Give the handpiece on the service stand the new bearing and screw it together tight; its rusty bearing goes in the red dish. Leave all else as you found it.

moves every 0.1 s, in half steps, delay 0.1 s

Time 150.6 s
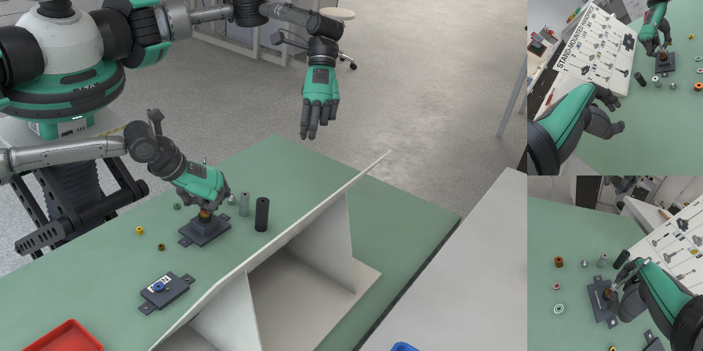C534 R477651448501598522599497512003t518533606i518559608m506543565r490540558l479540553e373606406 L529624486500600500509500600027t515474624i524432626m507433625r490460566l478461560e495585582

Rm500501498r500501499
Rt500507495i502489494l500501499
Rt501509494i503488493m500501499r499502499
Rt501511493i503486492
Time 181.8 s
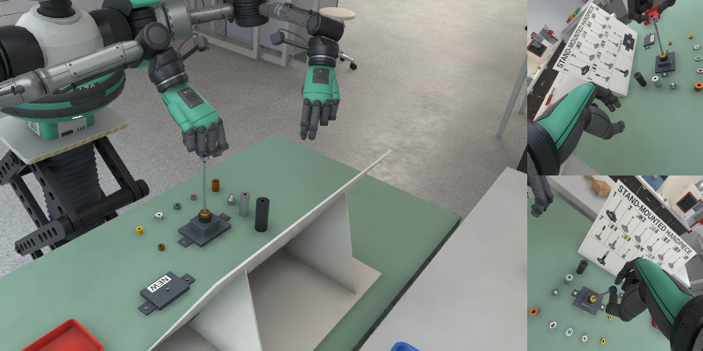C534 R477620448503600507577502436007t518531606i518562608m507544574r490540566l478539560e388587412 L530625486500600500509500600027t515474624i524432626m507433625r490460566l478461560e495584582

Rt500502500i500495500
Rt500503500i501495500
Rt500503500i501495500
Rt500503500i501495500
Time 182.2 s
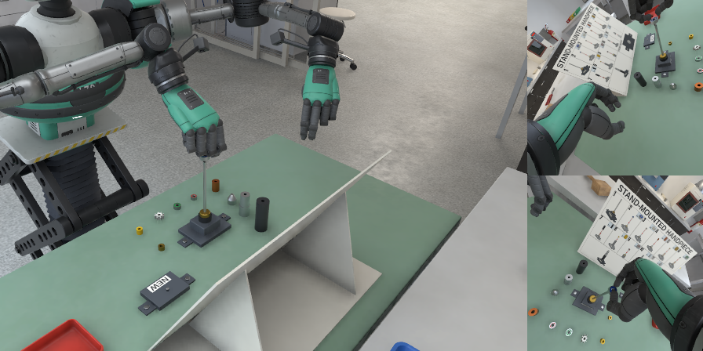C534 R477621448503600507577502436001t518534606i519556608m507544574r490540566l478539560e387587412 L530625486500600500509500600027t515474624i524432626m507433625r490460566l478461560e495584582

R500502500t500503500i500496500
R500504500500502500500t500503500
R498508500t500503500
R498510500t500504500
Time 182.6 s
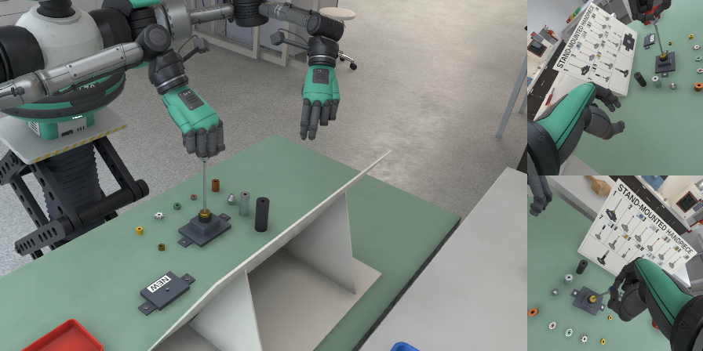C534 R477621448503600507576502435000t518537606i519551608m507544574r490540566l478539560e388587412 L530625486500600500509500600027t515474624i524432626m507433625r490460566l478461560e495584582

R498512500t500504500
R498516500t500505500
R498522498t500501499i500497499
R500526498t501503498i501495498m500500498r500500498l501500498
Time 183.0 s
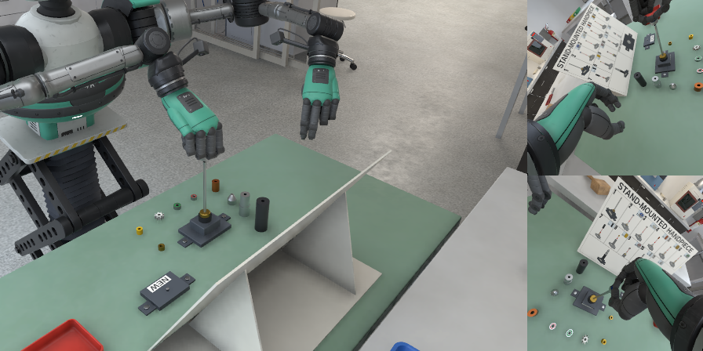C534 R477622448504600507576501435000t517541606i519552608m507544574r490540566l478539560e387588411 L529624486500600500509500600027t515474624i524432626m507433625r490460566l478461560e495584582

R500526498t501504497i501493497m500500497r500500497
R498522498m500500497r500500497l501501497
R498520498i501495498m500500497r500500497
Rm500500497r500500497l501500498
